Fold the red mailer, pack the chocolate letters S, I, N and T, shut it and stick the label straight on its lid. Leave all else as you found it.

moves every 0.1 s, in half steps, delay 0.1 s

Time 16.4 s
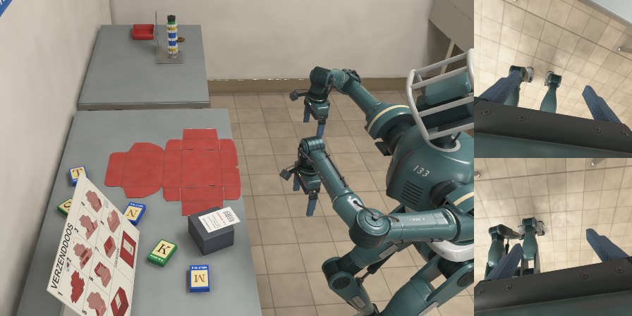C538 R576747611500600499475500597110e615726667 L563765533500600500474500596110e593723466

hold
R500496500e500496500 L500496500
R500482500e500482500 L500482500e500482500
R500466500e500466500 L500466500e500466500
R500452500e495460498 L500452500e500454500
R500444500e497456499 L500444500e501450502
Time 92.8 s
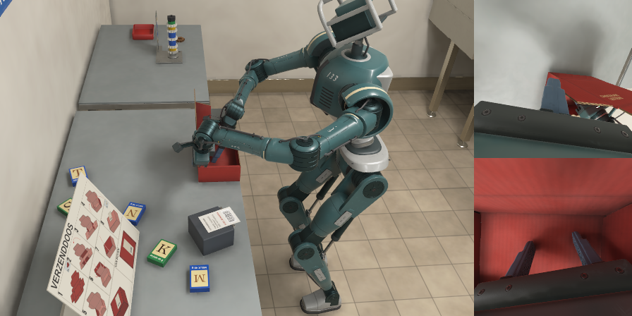C538 R483794627457589483465501594065e530741709 L473760574480588544491454588000e554708524

L511502526507502495500
L531504518e516496481
L551506520504500500500e534494462
L562508529505500502500
L558508546502496506500
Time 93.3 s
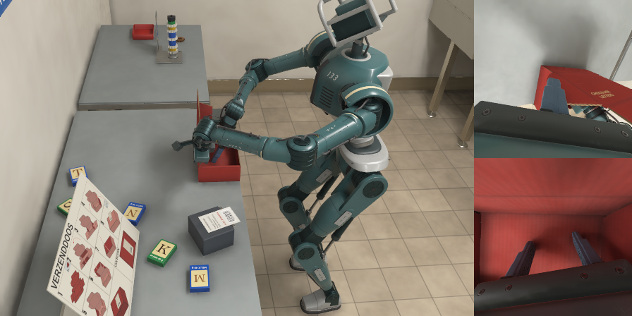C538 R483794627457589483465501594065e530740709 L477759579484586549491449586000e554708523

R498518501502502499500 L543504567496494510500
L524498574483490518500
L506498573474488521500
L482498568468486526500
L461500559465488530500e445458566
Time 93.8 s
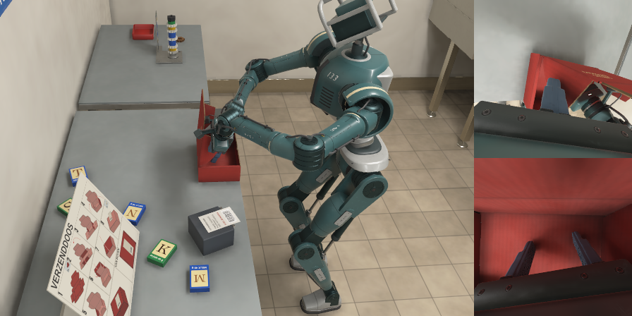C538 R483794627457589483465501594065e530740709 L486760594470587539490457590000e557704521

L446500548468490528500
R499518503 L440504533476492525500
L446506520484494519500
L458506513490498513500
L474504506497498508500
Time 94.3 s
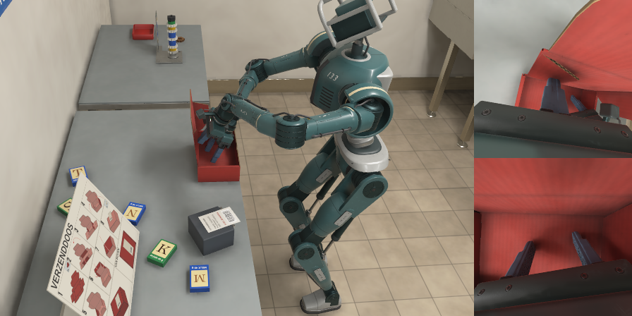C538 R483794627457589483465501594065e530740709 L475760604448584514489478597000e545698536

L490502502499500503500
L511502500499500498500
L530502499500502494500
L558504498499502487500e511486485
L579504498498502484500e514482481
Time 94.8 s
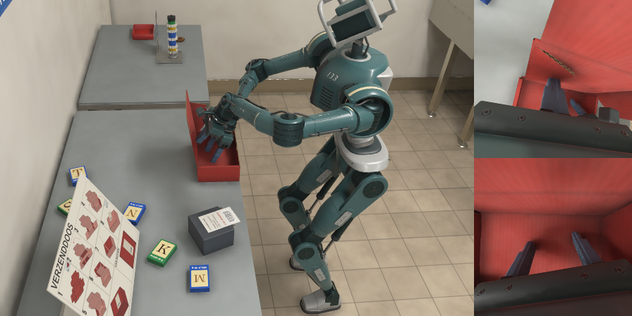C538 R483794627457589483465501594065e530740709 L475760605447584512490480597000e544698537

L571504499497502486500e513484484
L549504499498502490500
L523504499
L506502500500500496500
hold
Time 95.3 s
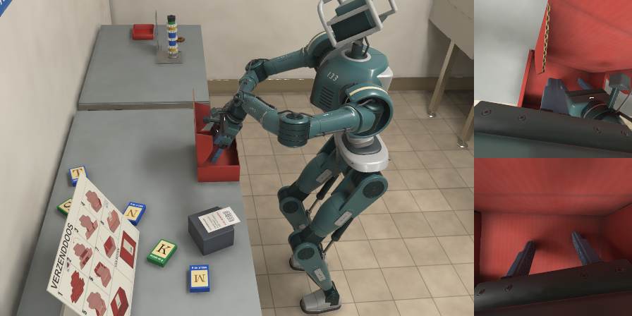C538 R483794627457589483465501594065e530741709 L490761605455589511489482598000e547695533

hold
hold
hold
hold
R499516503 L499502498
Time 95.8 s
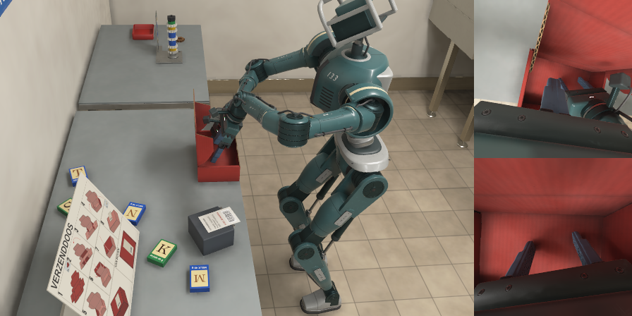C538 R483794627457589483465501594065e530740709 L490761605456589511489482598000e547695534

R499502503 L510502487500496500500
R499484503 L524504473497488499500
R498446501 L543504448497476499500
R500412500 L560502424497466497500
R506410504502500499500 L566504404497460497500e551494445
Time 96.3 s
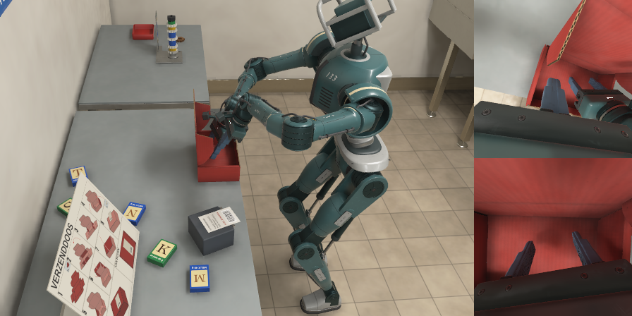C538 R483787627457589484465500594065e529739709 L497761597456590505478484596000e550695529

R512426508501502497500 L567508395497458497500e560496441
R523452519501504493500 L561508391497456497500
R535470533504506488500 L558508388496456495500
R542482554505508485500 L553510386494456496500
R540488577505510481500e515484557 L550510384494456496500e575510452
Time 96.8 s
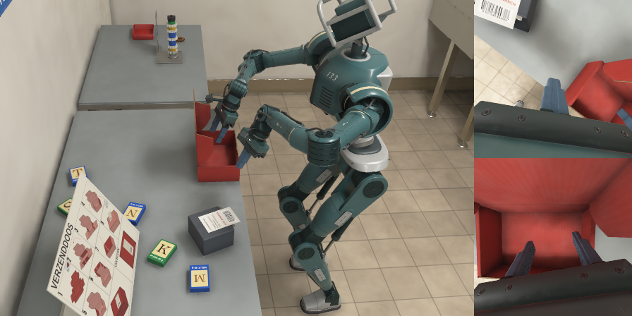C538 R489772632462592487468501595065e527732713 L513763569460591486443488581000e566696514

R532496595505512476500 L547510383494456496500e579510457
R524500607506512474500 L545510382496456495500e582514462
R520504613508512471500 L544512380496456495500e582518469
R520502613508514471500 L544510380495456498500e581520476
R521500608508514473500 L542510381495456498500
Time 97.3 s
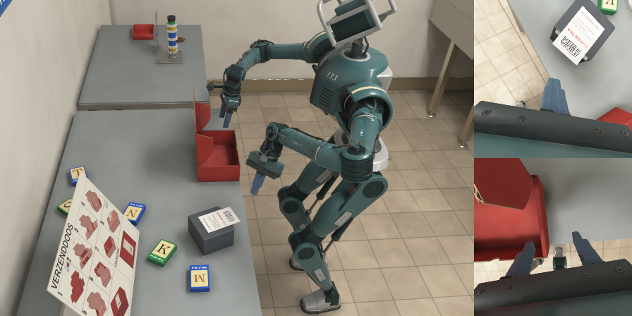C538 R496772658482598494479502598065e534728730 L525765539472591469416493553000e588699503

R522498597506514474500 L542510381495454498500
R518498570505510481500 L542512381496454495500
R512498545504506488500 L542510381496456495500
R506500521 L542510381494456496500
R500500506501502497500 L543510383495456498500
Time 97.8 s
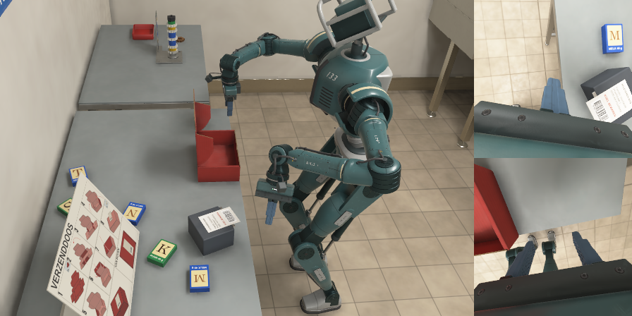C538 R500772678499600500488500599065e542725741 L536768508490590458401497516000e607705499

L543510383495454498500
L545510382495454498500
L548510385494456496500
L550510384494456496500
L548510390495458498500
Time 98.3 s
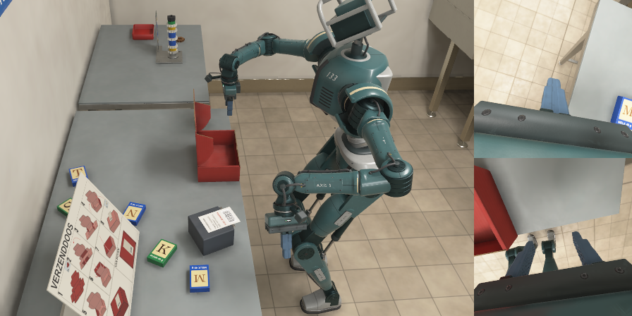C538 R500772678500600500488500599065e542725742 L549771477511588454403499475000e615707499

L544508402497460497500
L535506427497470497500
L522504454497482499500
L511500478498492501500
hold
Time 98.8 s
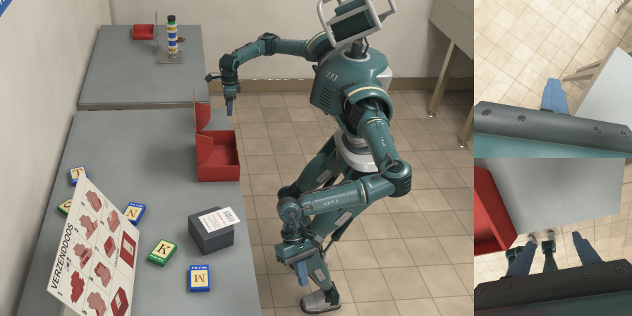C538 R500772678500600500488500599065e542725742 L558772458525587457414500450000e615707499

hold
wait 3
R503498501
hold
hold
hold
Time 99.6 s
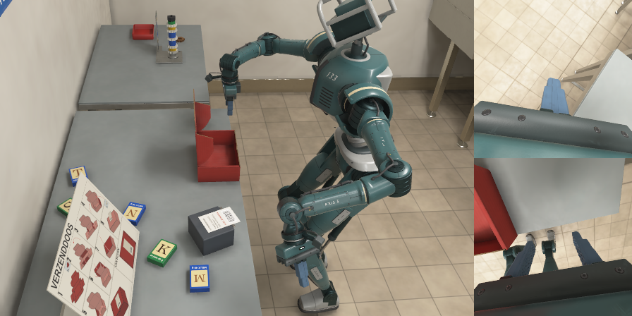C538 R500771678500600500488500599065e542725742 L558772458525587457414500449000e615707499

B502502498
B510507491
L500502500 B521514482
B533520472
B542526464
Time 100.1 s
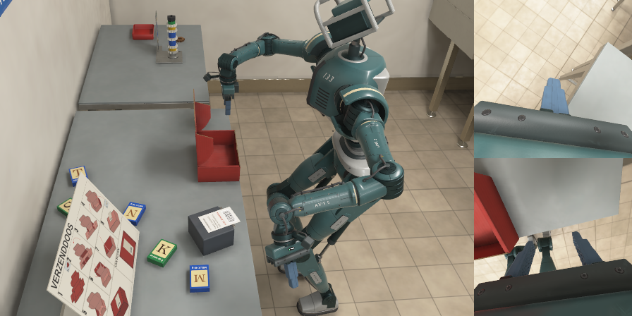C538 R497771678499600500492500600065e541725740 L547772455523587456412500452000e608707496

B549530458
B553532456
B554532455
B551531457
B545528460
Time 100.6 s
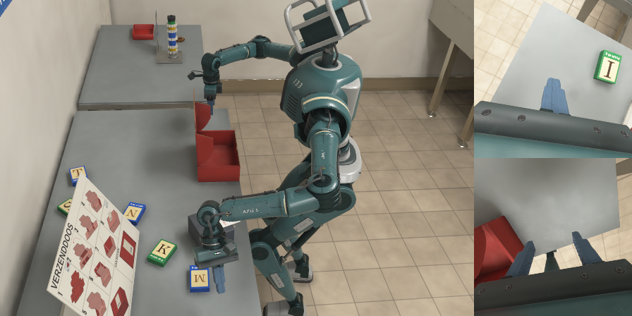C538 R479771678500600500507500600065e534725733 L495773450517587453406500467000e564707481

B538524466
B529518475
B518511484
hold
hold
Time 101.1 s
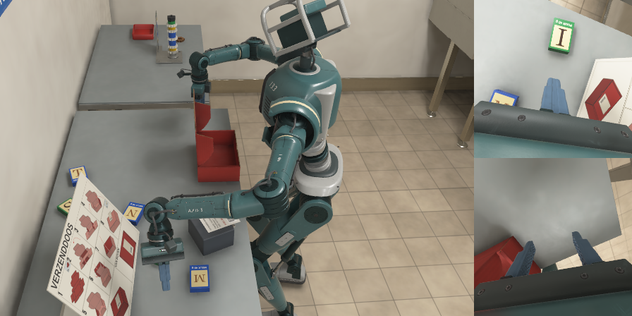C538 R469772679500600500517500599065e528725728 L463773451512587452403500476000e530707475

hold
hold
hold
hold
hold
L501504487500500500540
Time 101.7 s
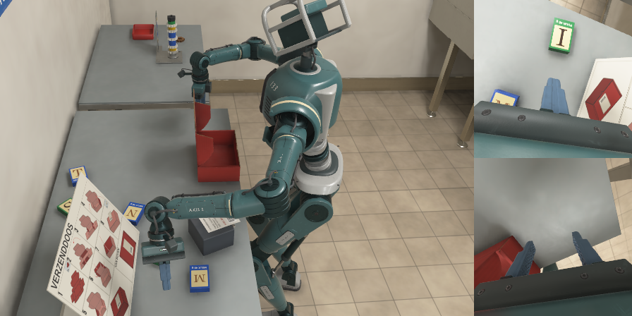C538 R470771679500600500517500599065e528725729 L464772451512587452403500476000e530707475

L502508469500500500540
L506516441500498500540
L508522419500498500540
L509526406500500500540
L509526410500500500540
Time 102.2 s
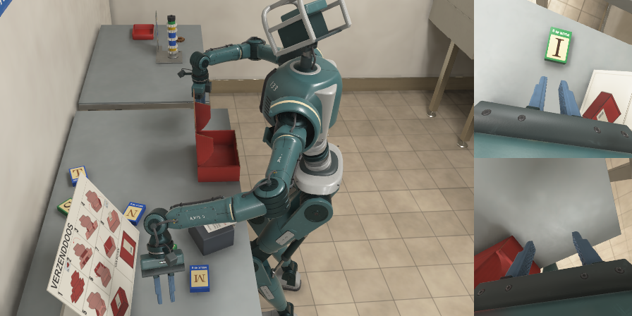C538 R470771679500600500517500599065e528725729 L465775440513587452403500475026e530708475

L508520430500500500540
L503512455
L502504480
L500500494
hold
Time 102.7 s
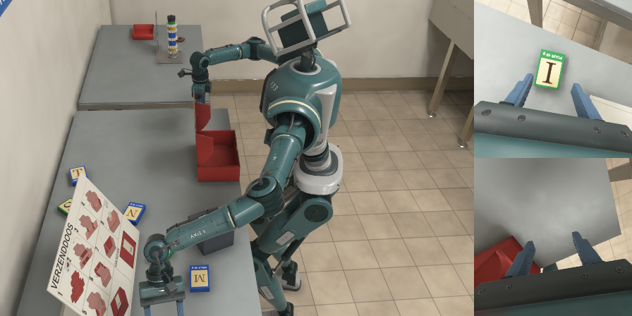C538 R470771679500600500517500599065e528725729 L467780425513587452403500475071e526708476

hold
L506514493
L513532484
L519552473
L519564468
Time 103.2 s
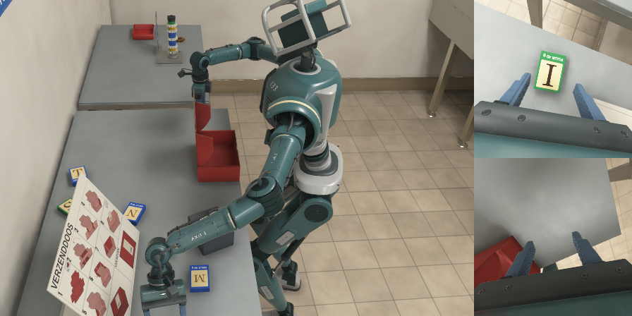C538 R470771679500600500517500599065e528725729 L468783423513587452403500475075e526708476

L516558470
L508542477
L504522488
hold
hold
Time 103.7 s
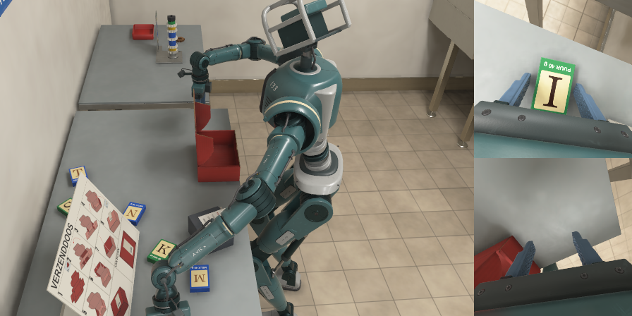C538 R470771679500600500517500599065e528725729 L471795416513587452403500475075e520712479

L500500500500500500497
hold
L500500500500500500497
hold
L500498500500500500497
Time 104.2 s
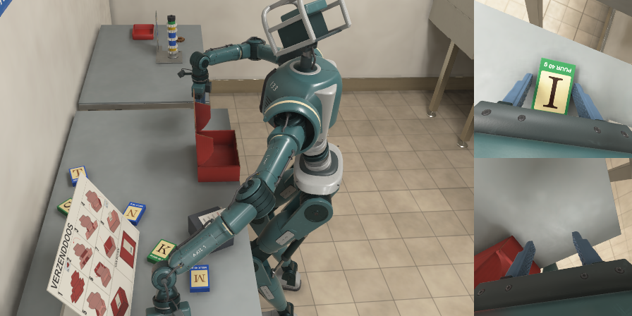C538 R470771679500600500517500599065e528725729 L471795416513587452403500475069e520712479

hold
L498500501500500500497
hold
L500500500500500500497
hold
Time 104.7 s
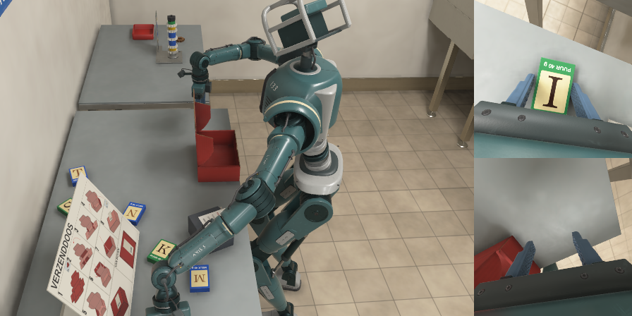C538 R470771679500600500517500599065e528725729 L471795416513587452403500475063e520712479

L500500500500500500497
hold
L500500500500500500497
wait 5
L502500499
hold
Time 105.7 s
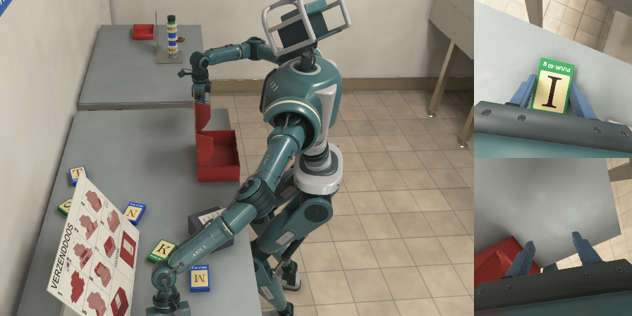C538 R470771679500600500517500599065e528725729 L471795416513587452403500475057e520712479

hold
hold
L500484500
L501468502
L501458513500504500500
L499458529502508499500
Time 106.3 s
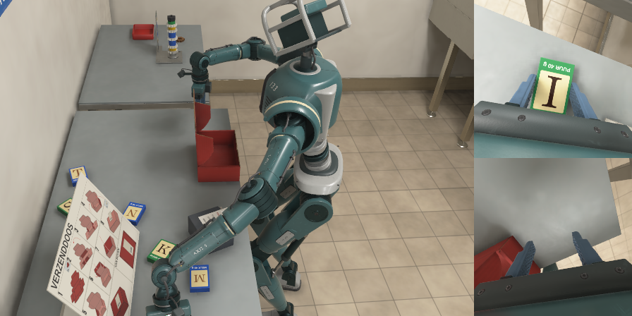C538 R470771679500600500517500599065e528725729 L471792416513587452403500475057e522711478

L497466555506514498500
L495474584509522496500
L496476606513528495500
L494476617515530494500
L494476622515530494500e537504496
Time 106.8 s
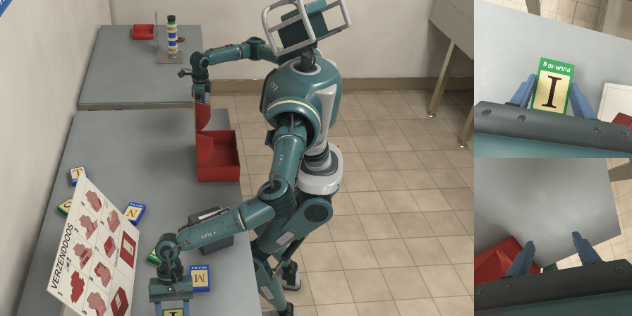C538 R470771679500600500517500599065e528725729 L471783433507589456401503490057e535708474

Re499504498 L492476624515530494500e527508498
L492476624515532494500
L492474624516532496500
L495478625515532494500
L495476625515532494500
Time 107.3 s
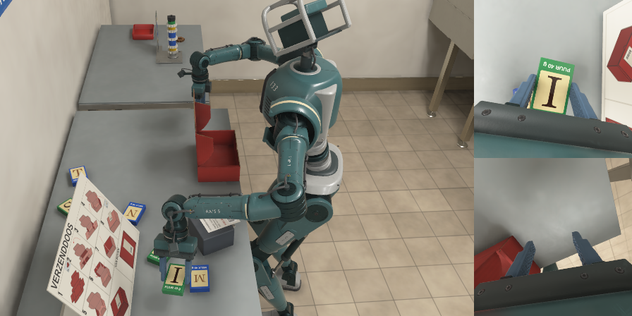C538 R470771679500600500517500599065e528725728 L469777465500594466402507519057e541709473

L495476625515532494500
L492476624517530493500
L492476624517530493500
L492478624515532494500
L494476623515532494500
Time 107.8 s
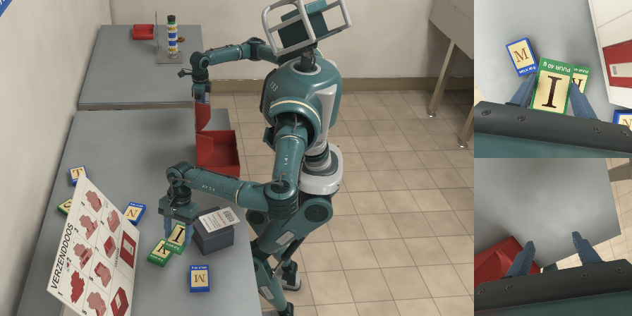C538 R470771679500600500517500599065e528725728 L467770497497598479412507546057e535707474

L494476623515532494500
Re500500500 L494476623515532494500e431482522
L494476622515530494500
L492474618513530495500
L495478608513528495500
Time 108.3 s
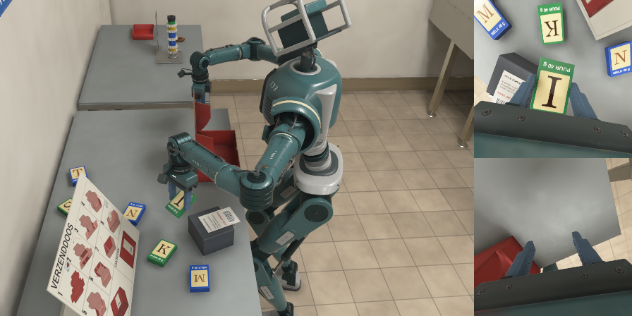C538 R470771679500600500517500599065e528725728 L465764529498600492429504570057e518704479

L495484584512522497500
L498490553508512499500
L499494524504506498500
hold
L500500500
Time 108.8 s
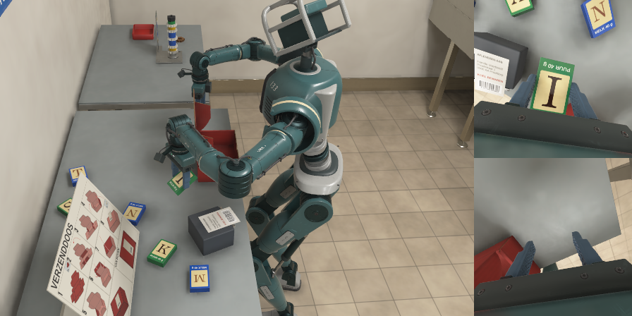C538 R470771679500600500517500599065e528725728 L464760548500600500442500581057e506701486

hold
B499499500
B497496500
B494489500
B490482500
B486475500
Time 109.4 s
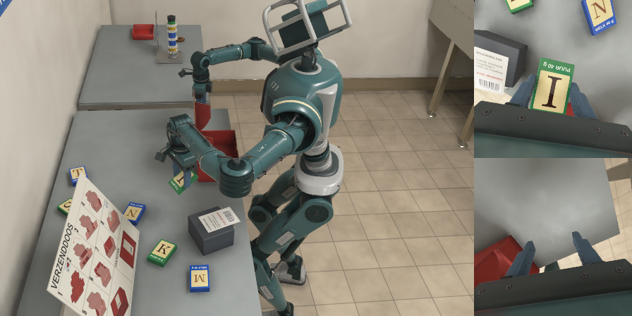C538 R471771681500600500517500599065e529725730 L466760549500600500442500581057e507701487

B483470500
B481467500
B480466499
B481467499
B483470500
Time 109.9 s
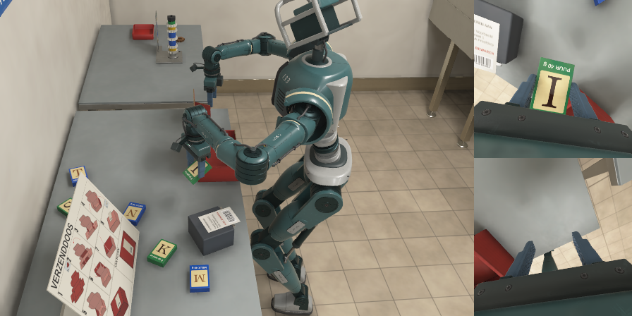C538 R483771695500600500517500599065e541725744 L477760563500600500442500581057e519701501

B486475500
B490482500
B494489500
hold
hold
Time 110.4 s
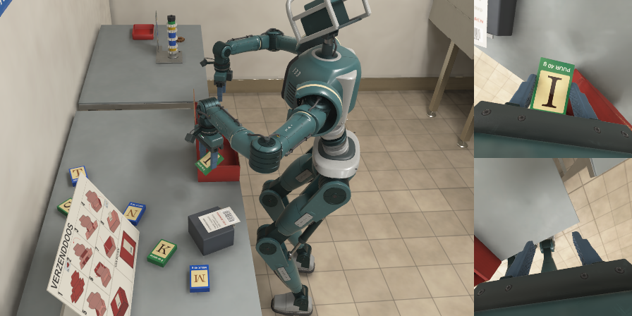C538 R491771705500600500517500599065e549725755 L486760574500600500442500581057e527701512

hold
hold
hold
L504484505500504504500
L508464510497508510500
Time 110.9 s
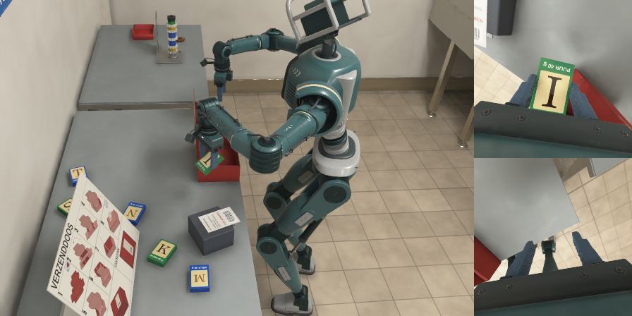C538 R491771705500600500517500599065e549725754 L485760574500600500442500581057e527701512

L516436524494516518500
L523416540490522523500
L526414563489524526500
L526424580491524525500
L524450590492522523500e439446566
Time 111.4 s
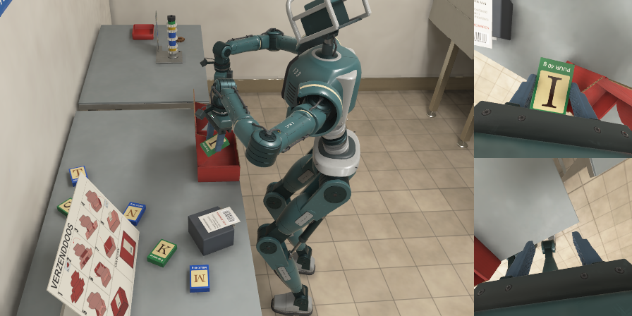C538 R491771705500600500517500599065e549725754 L490743582483598495455497589057e524696514

L521476593492520518500
L515508589493518516500
L508534583493516516500
L502564568493516516500
L496584554495518515500
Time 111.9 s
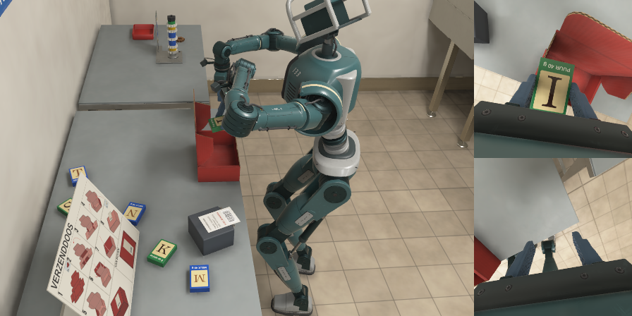C538 R491771705500600500517500599065e549725754 L494740605465593493472497596057e507686535

L489604532495516515500e463546547
L486616512495516513500e474554532
L483620496496514510500e485562511
L481616486497512510500e493562499
L484604487498508505500
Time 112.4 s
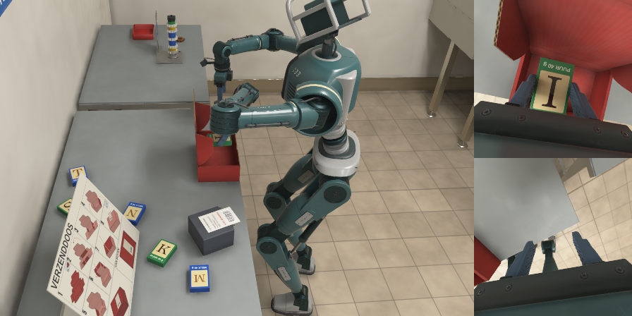C538 R491771705500600500517500599065e549725754 L492766613453588494486500599057e498698547

L488592492499504503500
L491580495
L492570497
L495550498e499526507
L497532499500500500511e499514507
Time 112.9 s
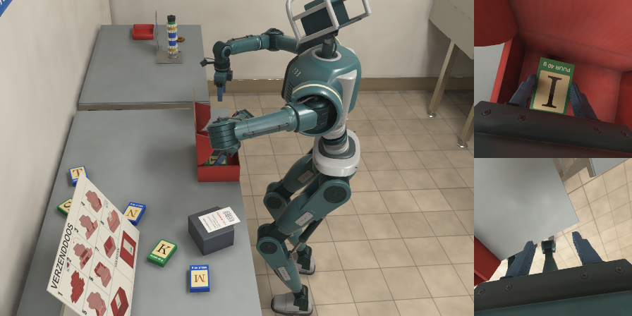C538 R491771705500600500517500599065e549725755 L489790611450587495490500599057e497712548

L497516499
hold
hold
hold
hold
L500496500
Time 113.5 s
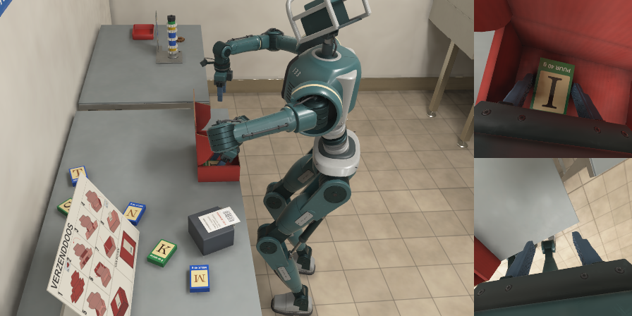C538 R491771705500600500517500599065e549725755 L488794610450587495490500599068e497714549

L503484501
L504464500
L509432501e501458491
Re500500500 L511404500e503440486
L516386502502494495500e508434482
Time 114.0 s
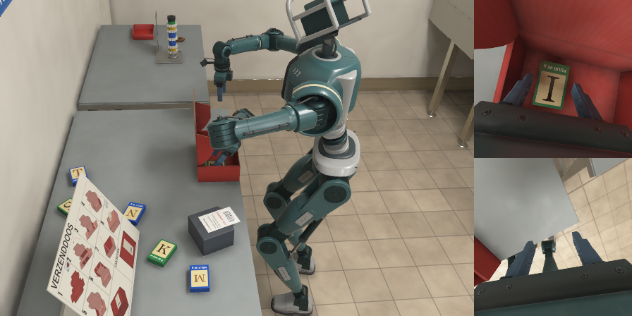C538 R491771705500600500517500599065e549725755 L489784611450587495490500599068e497710547

L521386498504490488500e514432477
L524386486504486483500e523434462
L526390468506484482500e538440445
L528400447506484482500
L527410428505484481500
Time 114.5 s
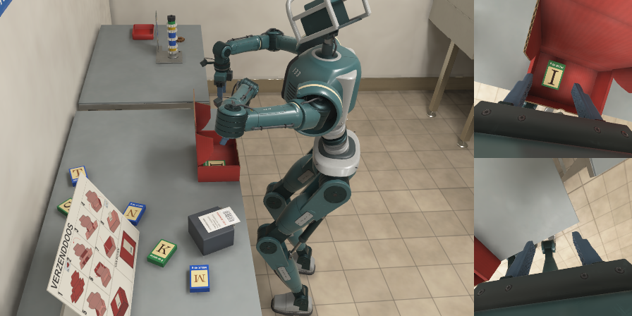C538 R491771705500600500517500599065e549725755 L495755607461592494480497598068e503693539

L526424411503484481500
L526440401504484483500
L527456392505486485500
L527468385505486485500
L529480380503486486500
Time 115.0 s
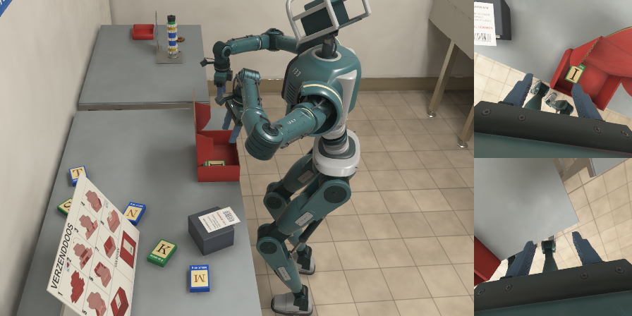C538 R491771705500600500517500599065e549725755 L502738582476597495467497594068e525692514

L529488380503486486500
L531496379503488486500
L531502379502488488500
L531508379502488488500e615564485
L531514381502488488500e609550497
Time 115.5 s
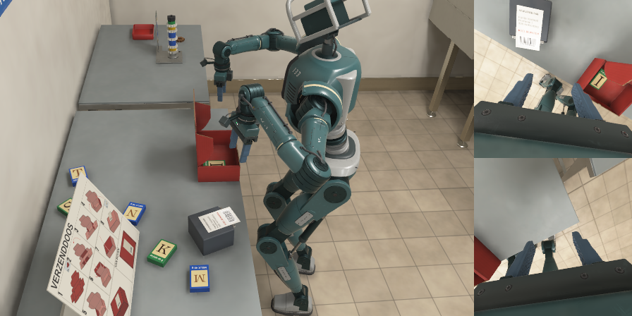C538 R491771705500600500517500599065e549725755 L510736552487599496457497590068e558707500

L532520383503490490500e613524506
L534522382501490491500e612496510
L536526382499490492500e608472516
L537528383500492494500e600452522
L537530383500492494500e586446525
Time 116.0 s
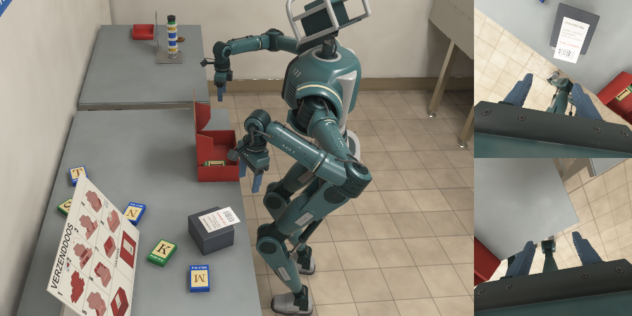C538 R491771705500600500517500599065e549726755 L519741522495600498449499586068e587712501

L539532385500492494500e561462523
L539534389500494496500e544486519
L539538389501494497500e529498514
L540540391501496497500e523506510
L540542393499496498500
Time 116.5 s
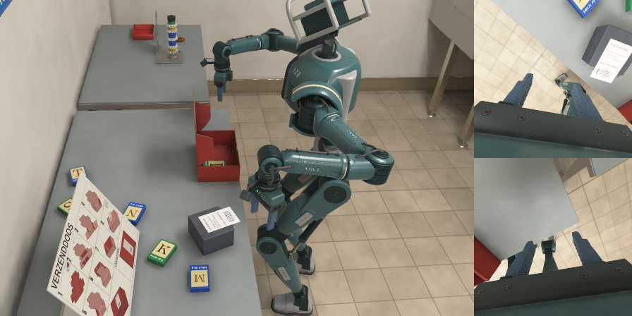C538 R491771705500600500517500599065e549725755 L529750493499600500444500583068e602704507

L540542397499496498500
L539540404499496498500
L530532430
L518522454
L507510480
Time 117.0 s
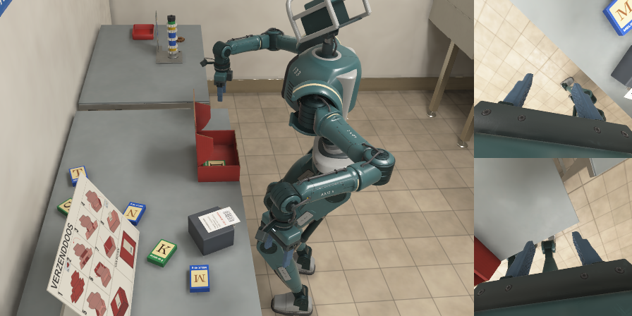C538 R491771705500600500517500599065e549725754 L539759470500600500442500582068e604705507

L501504493
hold
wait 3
L498498501
L496498500
hold
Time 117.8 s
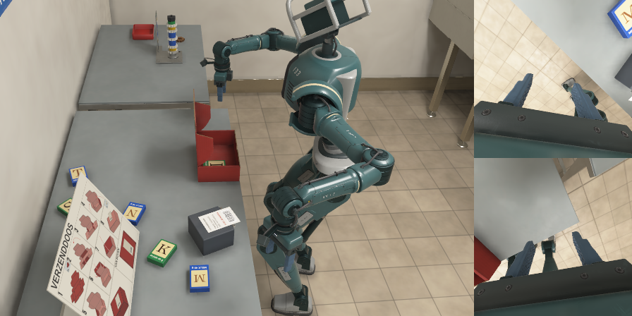C538 R491771705500600500517500599065e549725754 L539760468500600500442500582068e603705507

hold
hold
hold
B500502496
B499504489
B498506480
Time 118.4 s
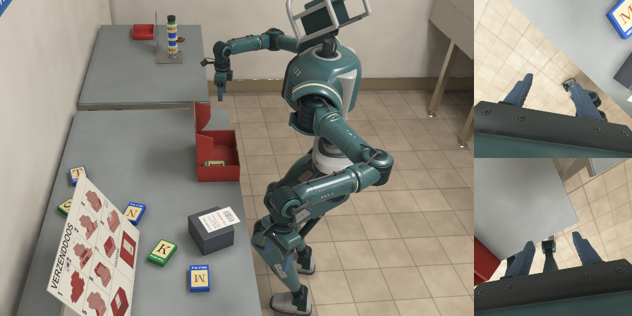C538 R492771706500600500517500598065e550725754 L537759468500600500443500582068e602705507

B496508472
B496510465
B495513457
B495515450
B494517443
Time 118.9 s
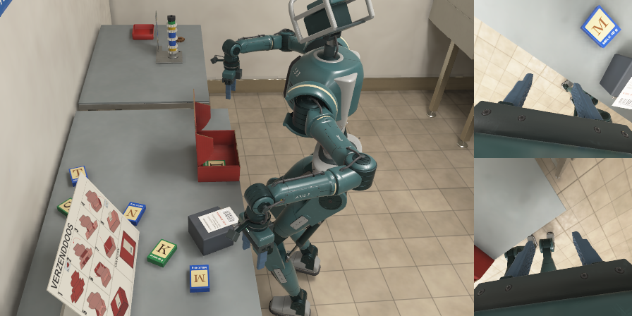C538 R502771712500600500529500596065e564725753 L519759471500600500453500588068e590705501

B493519437
B492520432
B492522426
B492523423
B492525419
